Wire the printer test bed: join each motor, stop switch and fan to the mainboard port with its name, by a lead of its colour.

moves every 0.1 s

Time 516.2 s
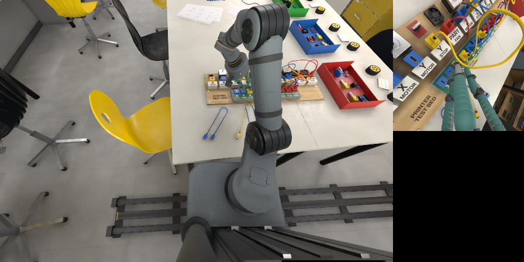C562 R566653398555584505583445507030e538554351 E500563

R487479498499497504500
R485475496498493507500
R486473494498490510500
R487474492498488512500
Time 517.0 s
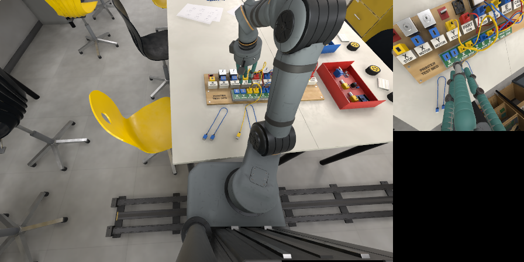C562 R556634391523597510589475538030e549541331 E500563

R497486484494487513500
R499488483493486513500
R501490482492486512500
R502493481491487512500
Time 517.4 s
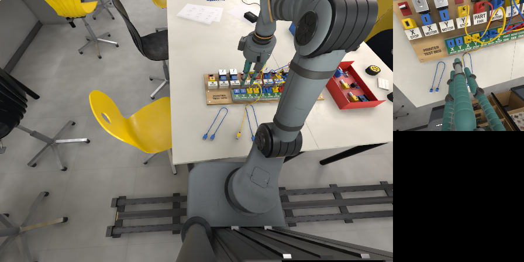C562 R556629384505600504584493554030e556539325 E500563

R503495479491487511500
R504498479491486511500
R505500479490486510500
R506502479489487509500
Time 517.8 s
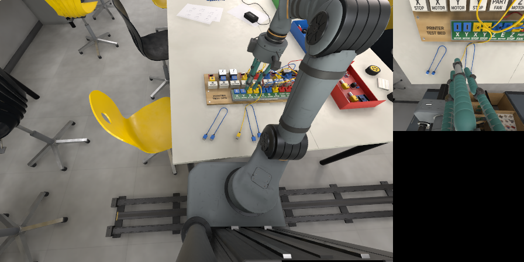C562 R557628374488599488569517571030e563540326 E500563

R506504479489487509500
R507506478489486509500
R508507478488486508500
R508510478488486507500
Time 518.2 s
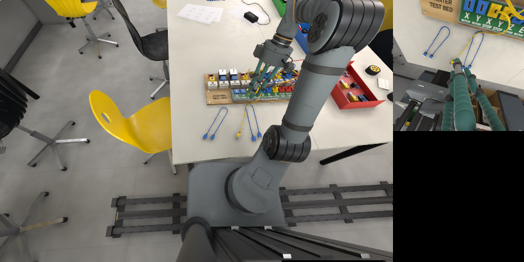C562 R560630364480593468550538578030e568544331 E500563

R507512479488486507500
R507514479487487506500
R507516480487487505500
R507518481487486505500
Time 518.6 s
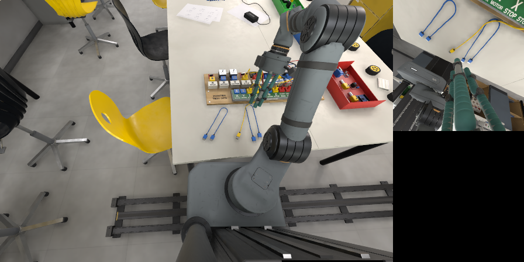C562 R563637355480583448530556577030e570550340 E500563

R506520481487486504500
R506522482486487503500
R506524484486486503500
R505525486486486502500
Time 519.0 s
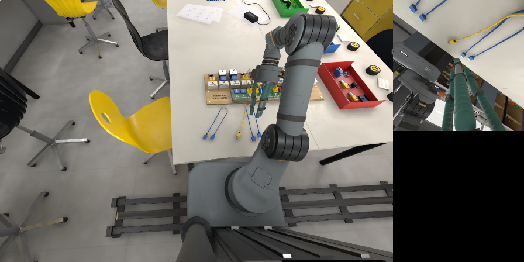C562 R566645349486571431513571569030e569560352 E500563

R503527486487487501500
R502528488487487500500
R503527490488488500500
R501522493491490500500
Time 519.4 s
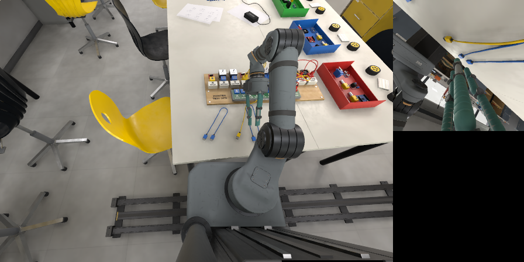C562 R567658343501553415499585553030e564575364 E500563

R501515496494493500500
R500508498
hold
hold
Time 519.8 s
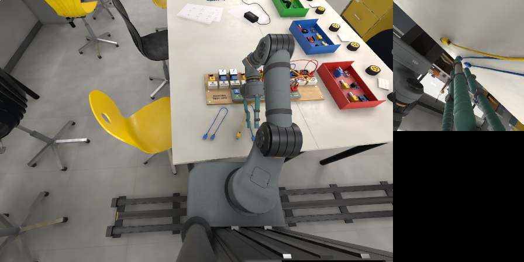C562 R567661343505550413497587550030e561581368 E500563

hold
R500500500
hold
R505499498500501500500
R512499496500502500500
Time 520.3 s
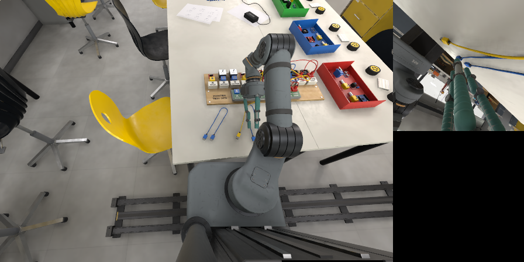C562 R567661343505550414497587550030e562580367 E500563

R519499493500503500500
R521500491500504500500
R516505492500504500500
R508511494
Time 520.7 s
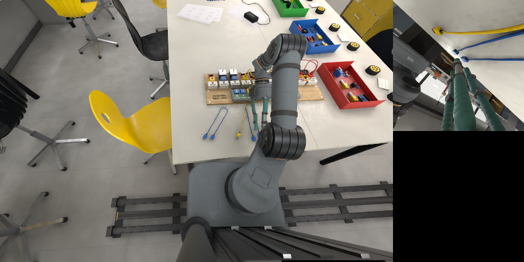C562 R575661339500550413500587550030e570580365 E500563

R501513496
R499511497
R500508498
R501506499500500500470
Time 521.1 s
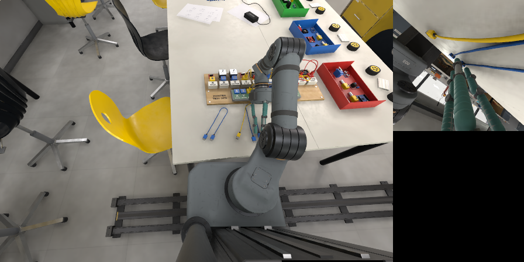C562 R576666338500550413500587550030e571583366 E500563

R500504500
R499504501e501504498
R499503500
hold
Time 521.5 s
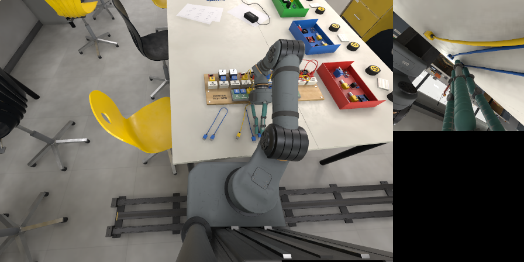C562 R576667338500549413500587549021e571584366 E500563

hold
hold
hold
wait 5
R499499500
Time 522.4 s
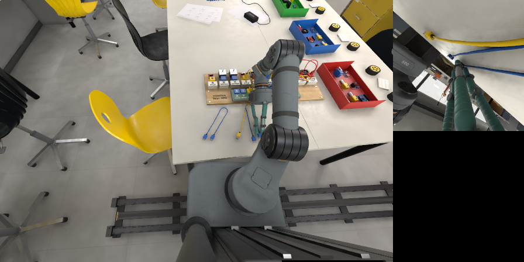C562 R576667338500549413500587549020e571584366 E500563

R499494500502501500500
R501486500504503500500
R502479500506506500500
R502477501509510499500
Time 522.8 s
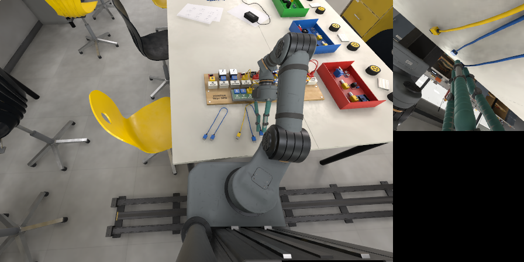C562 R576660338495556417504583556020e573577362 E500563

R501477502512512499500
R500477503513514498500
R500478505513514498500
R499480507513513497500
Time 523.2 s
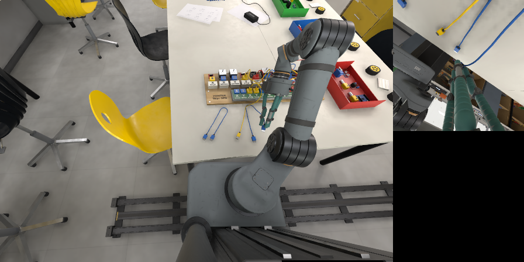C562 R576651339482572433519569569020e579561348 E500563

R498482509513513496500
R497483510513514495500
R496485512512514495500
R495486514512514494500
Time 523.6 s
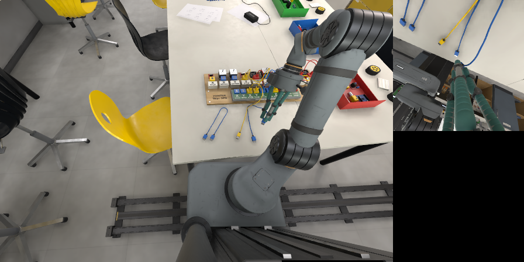C562 R575644344477585452539553576020e579549334 E500563

R494488516512514494500
R493489517512514493500
R493490519511513492500
R493492520511513491500
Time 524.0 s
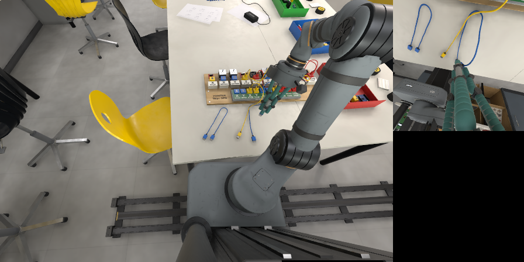C562 R572640350479593470557537574020e576542323 E500563

R492494522511513491500
R491495523510514491500
R491496524509514490500
R491498525509514489500
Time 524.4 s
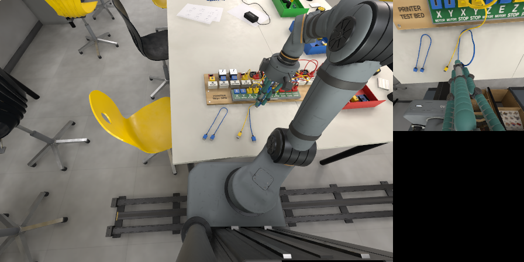C562 R569638361491599489576514563020e570539318 E500563

R491499526509513489500
R491501527508514488500
R491503528507514488500
R490505528507514488500
